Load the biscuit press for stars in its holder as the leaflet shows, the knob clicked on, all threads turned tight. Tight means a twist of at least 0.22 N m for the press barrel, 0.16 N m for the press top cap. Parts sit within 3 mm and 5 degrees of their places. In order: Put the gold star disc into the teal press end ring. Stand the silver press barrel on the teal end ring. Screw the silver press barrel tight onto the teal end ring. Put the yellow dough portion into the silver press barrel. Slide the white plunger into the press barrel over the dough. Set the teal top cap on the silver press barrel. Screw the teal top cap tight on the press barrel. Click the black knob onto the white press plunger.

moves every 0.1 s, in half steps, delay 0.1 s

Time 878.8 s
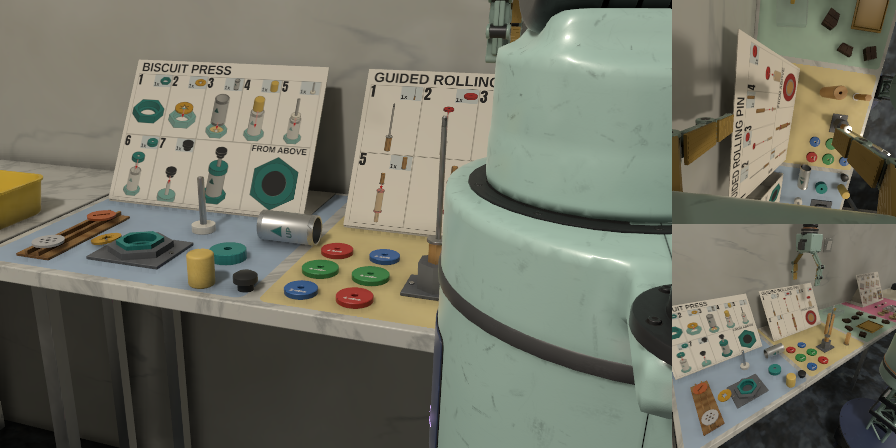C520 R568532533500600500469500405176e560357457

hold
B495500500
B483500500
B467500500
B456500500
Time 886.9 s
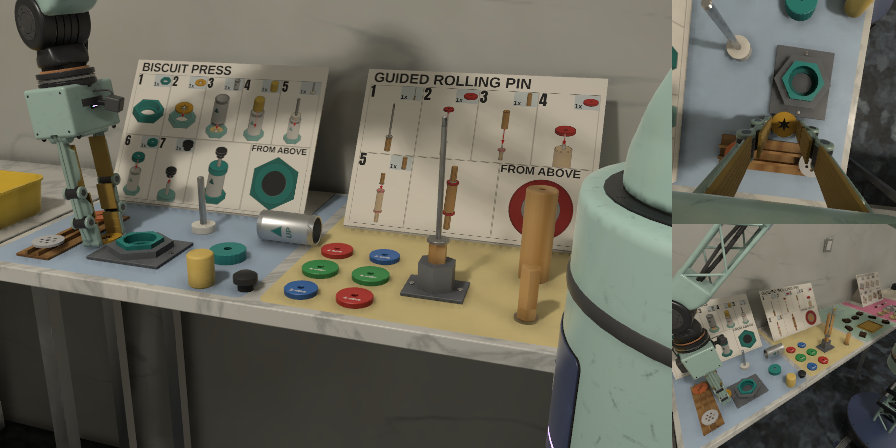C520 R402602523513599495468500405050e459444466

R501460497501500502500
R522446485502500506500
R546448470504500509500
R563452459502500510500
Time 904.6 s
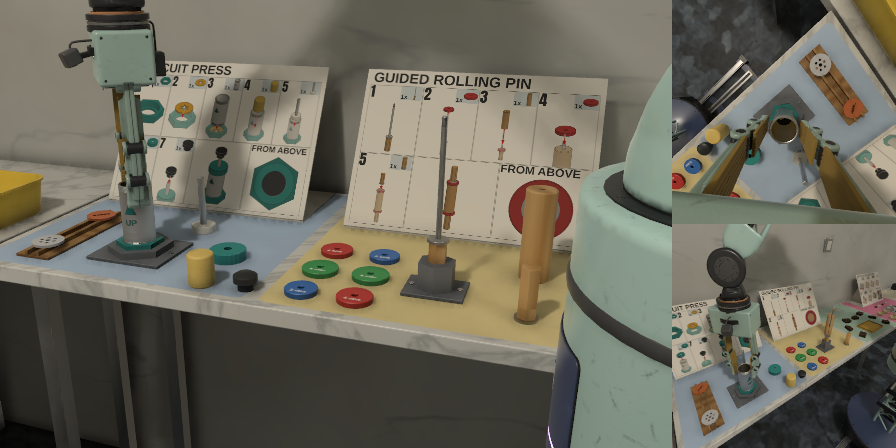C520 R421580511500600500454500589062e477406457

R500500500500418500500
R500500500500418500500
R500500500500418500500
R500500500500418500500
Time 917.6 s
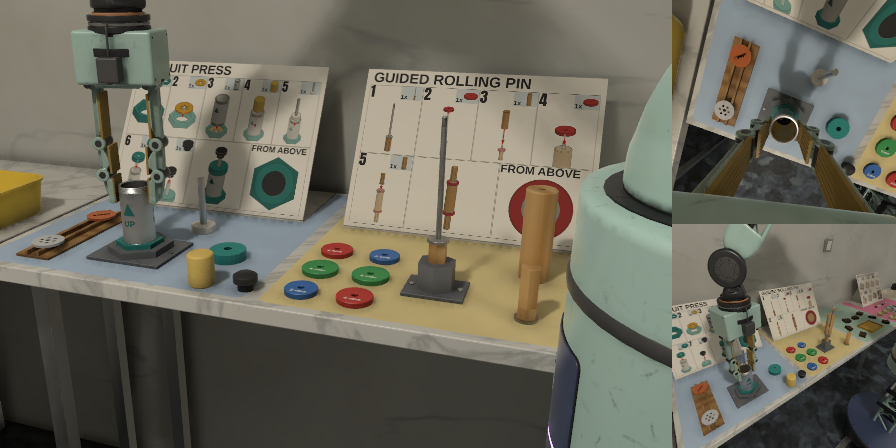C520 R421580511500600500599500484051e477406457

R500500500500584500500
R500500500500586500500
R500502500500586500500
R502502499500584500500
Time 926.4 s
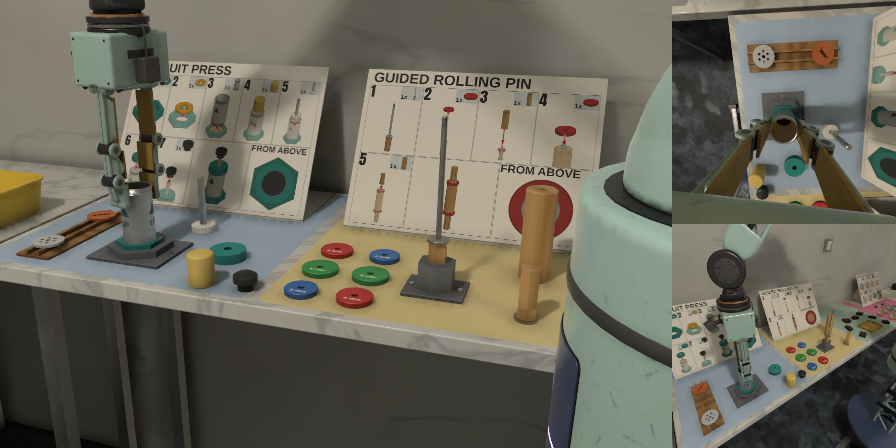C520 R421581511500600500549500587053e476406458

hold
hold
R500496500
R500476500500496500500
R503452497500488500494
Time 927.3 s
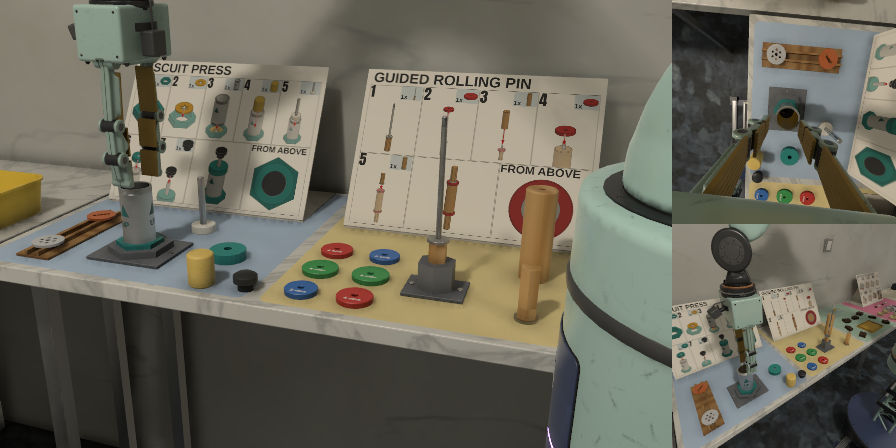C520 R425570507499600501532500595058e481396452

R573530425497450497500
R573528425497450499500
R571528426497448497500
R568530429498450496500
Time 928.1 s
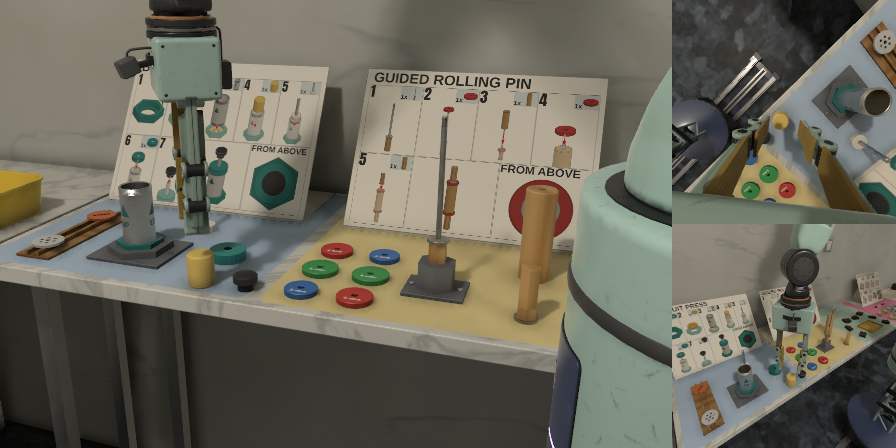C520 R451581480499600501463499593058e485388447

R502516499497494499500
hold
R500498500500500500500
hold
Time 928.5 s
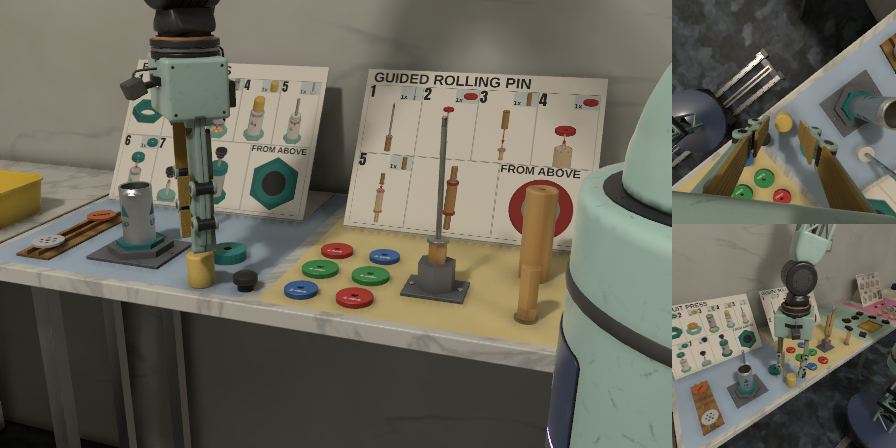C520 R452586479500600500457500590058e484392450

hold
R503526501
R504548500
R503554501
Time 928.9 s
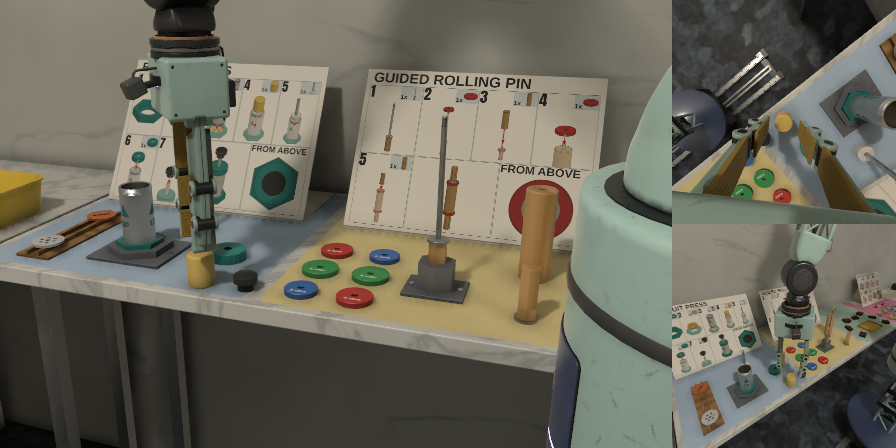C520 R452587479500600500457500590058e483393450

R500536500
R500518500
hold
hold
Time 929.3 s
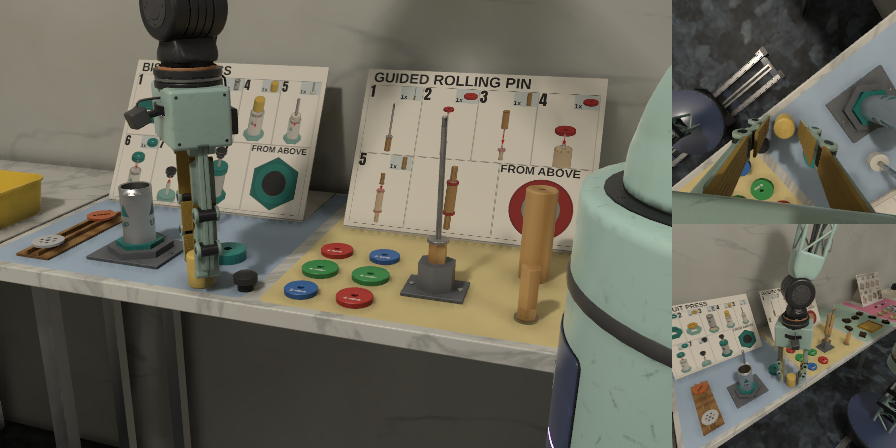C520 R453596480500600500457500590058e480399454

R500498500500500500478
hold
hold
hold
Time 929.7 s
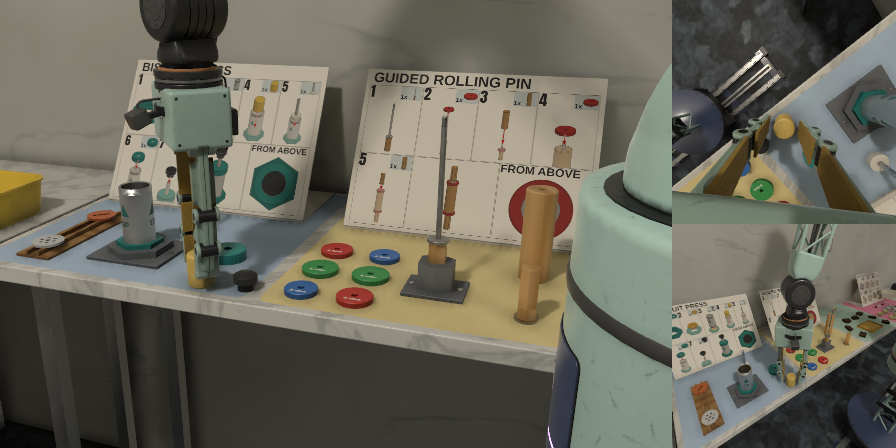C520 R453596480500600500457500590052e480399454

hold
hold
R500500500500500500497
hold
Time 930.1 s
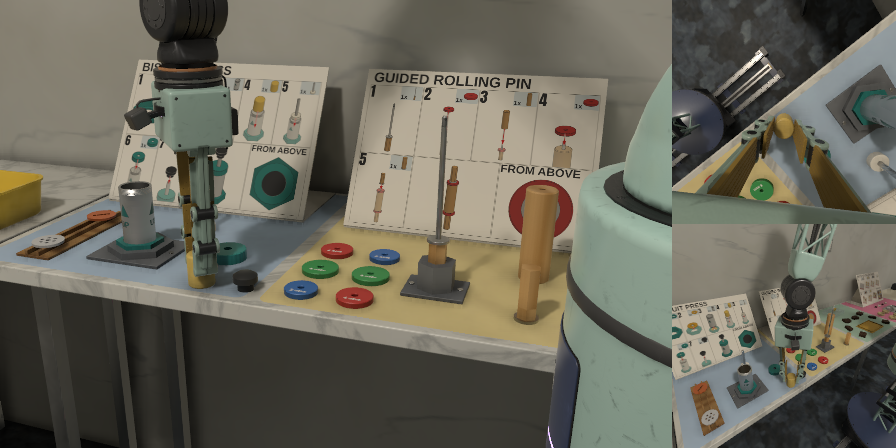C520 R453596480500600500457500590037e480399454

hold
R497476503500492500500
R491448510500484500500
R476426525500472500500
R458422541500460500500
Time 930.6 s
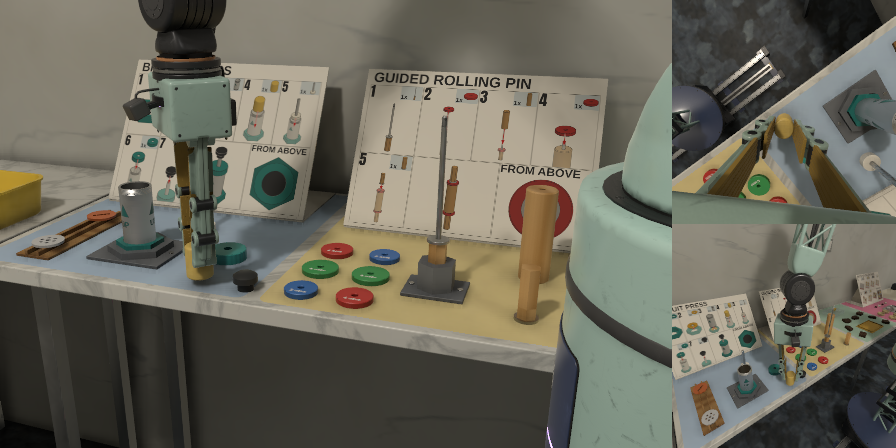C520 R452591480500600500452500588036e482396452

R449422551500454500500
R446420554500452500500
R443424556500450500500
R442430558500450500500
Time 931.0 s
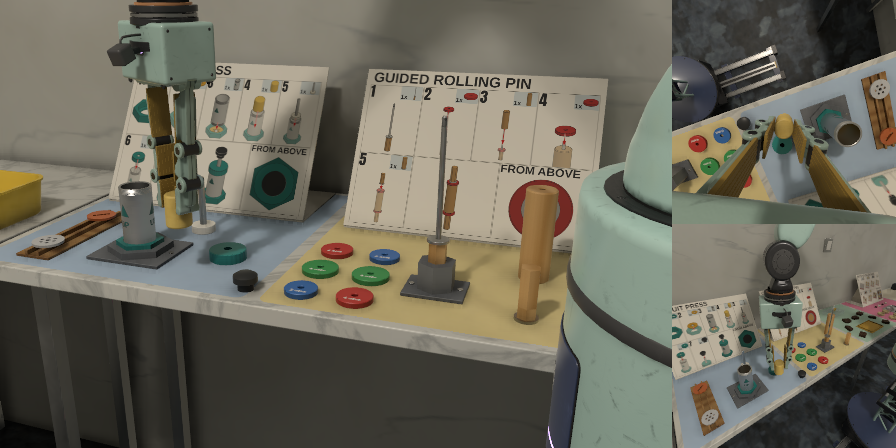C520 R442574490500600500427500568036e486388448

R437438562501450502500
R434450566501452502500
R436478565503454501500
R444502558503460501500
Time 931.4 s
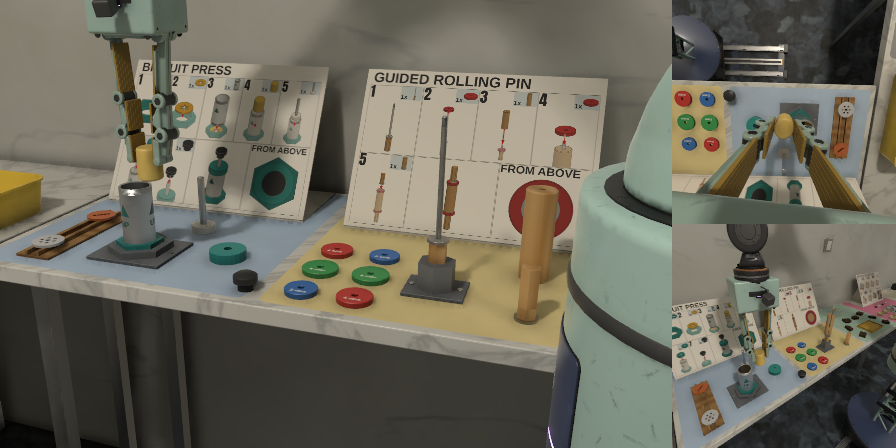C520 R429561503500600499407501538036e486389448

R464522534503472501500
R484526515503484503500
R498518501
R502508499
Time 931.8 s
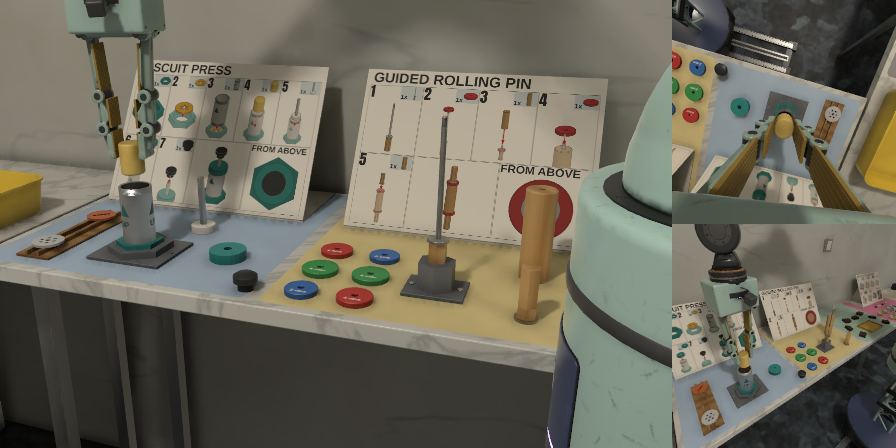C520 R421563511501600499401501516036e481396452

hold
hold
hold
R500510500
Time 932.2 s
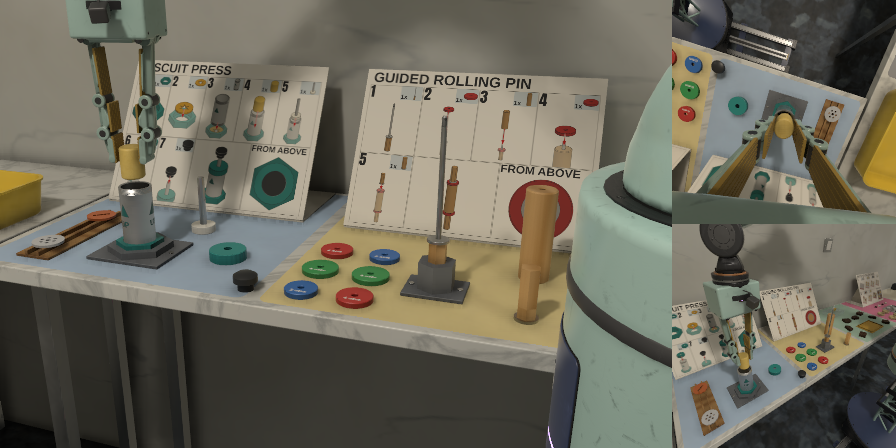C520 R421564511500600500401500516036e482396452

R500522500
R500536500
R500538500
R500532500
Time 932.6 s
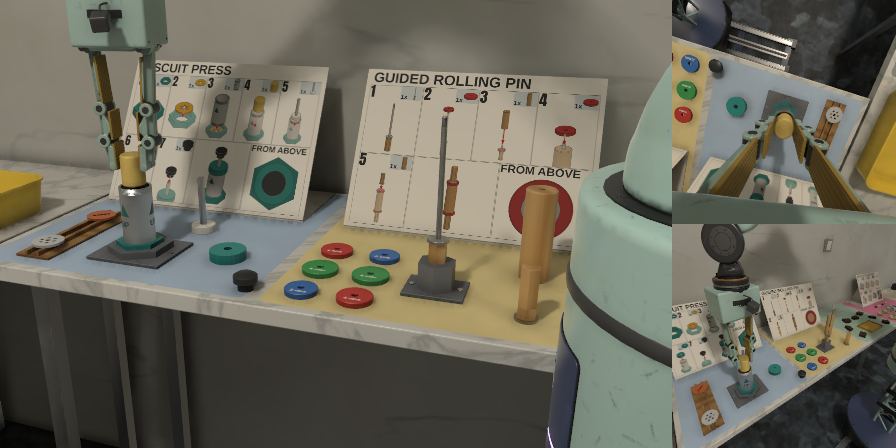C520 R421568511500600500401500516036e480398453

R500520500500500500514
R500510500
hold
hold
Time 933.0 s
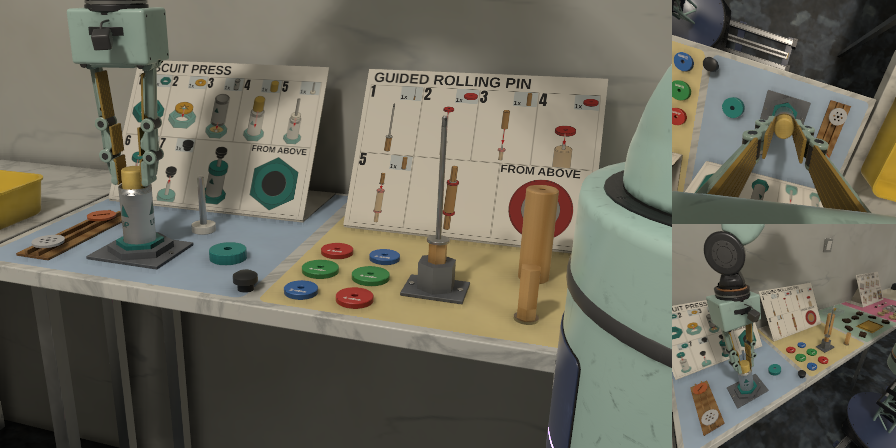C520 R421573511500600500401500516037e479401455

hold
hold
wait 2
R501478502500490500486
R505458507500478500500
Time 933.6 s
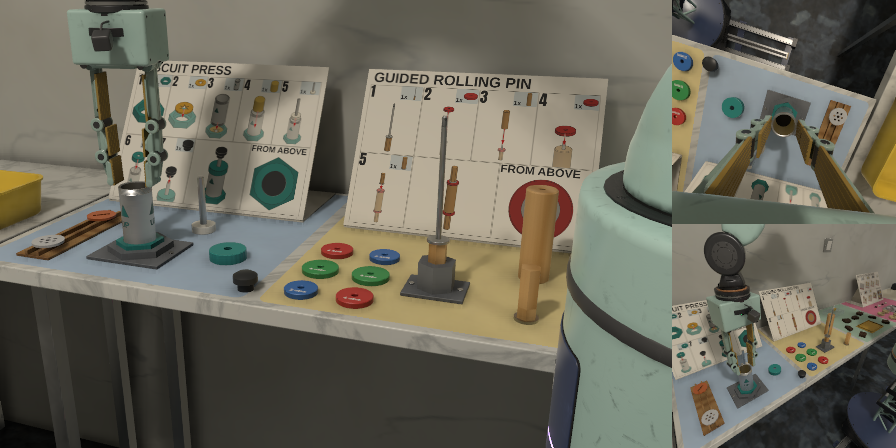C520 R421573511500600500401500516050e479401455

R524454527500460500500
R540470551500446500500
R554490569498440501500
R559500575497440499500
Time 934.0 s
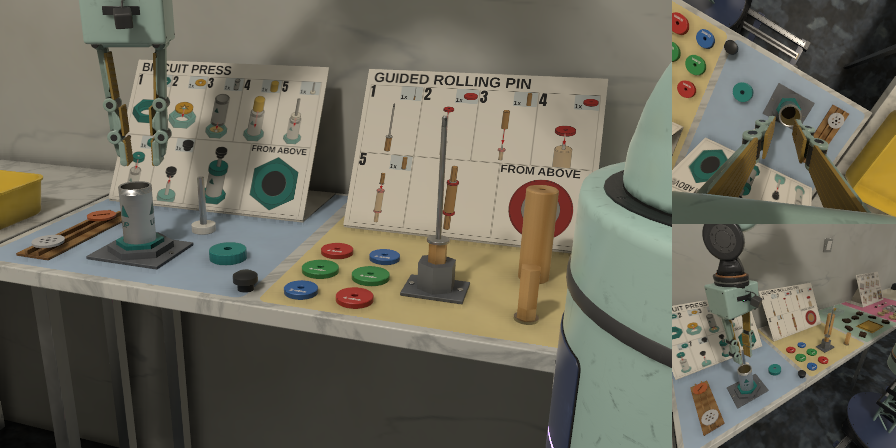C520 R426565516500600501401500490036e484397456

R559506577499440498500
R558512574502440499500
R545524557503446501500
R530538537502454499500
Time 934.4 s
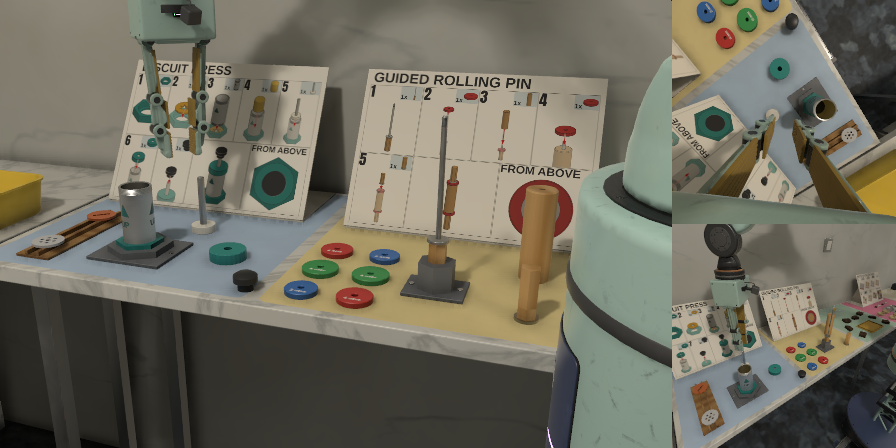C520 R438566532500600499415499448036e492400466

R514540518502470499500
R504530505504482498500
R500514500
hold
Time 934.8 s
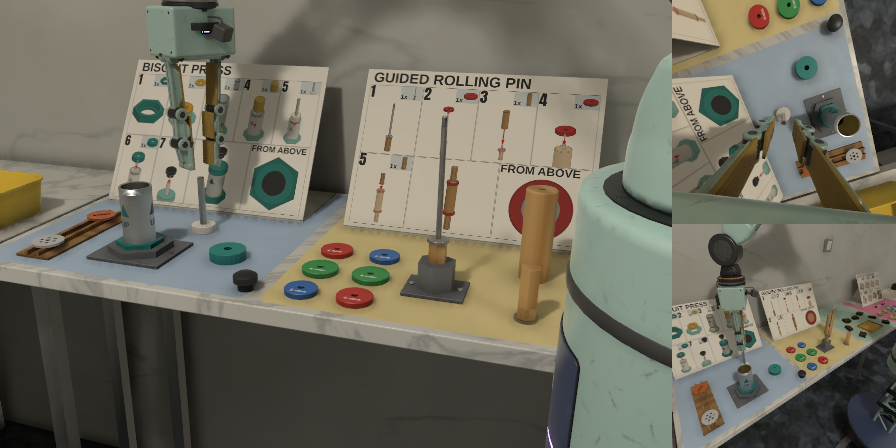C520 R442573537500600499430499429036e493405471

hold
hold
hold
hold
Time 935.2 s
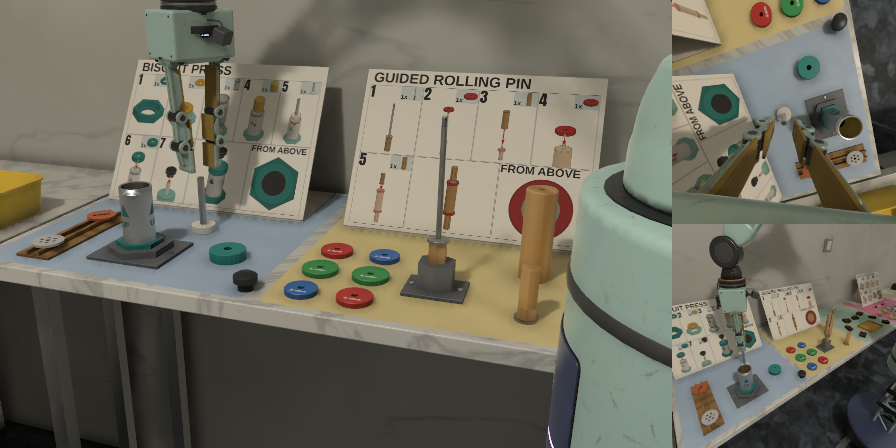C520 R442574537500600500430500428036e492405471

R500516500
R500532500
R500546500
R498544501
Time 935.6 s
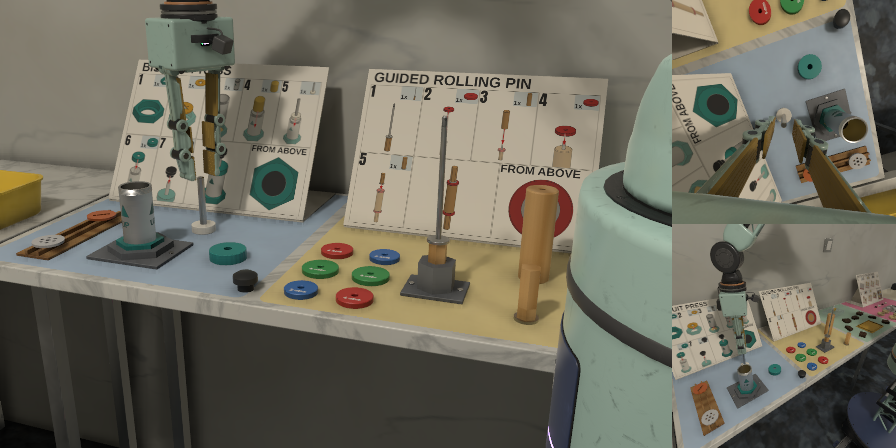C520 R442578537500600500430500428036e491407472

R498534501
R500524500
hold
hold
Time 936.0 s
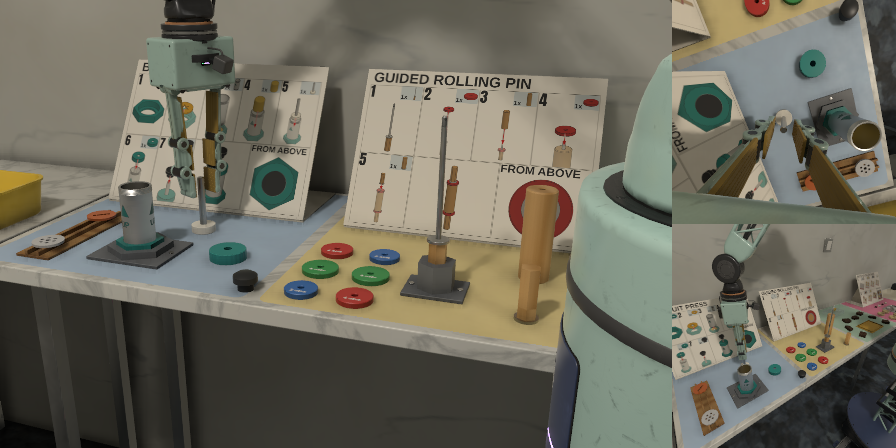C520 R442585537500600500430500428036e489412474

hold
R500500500500500500471
hold
hold
hold
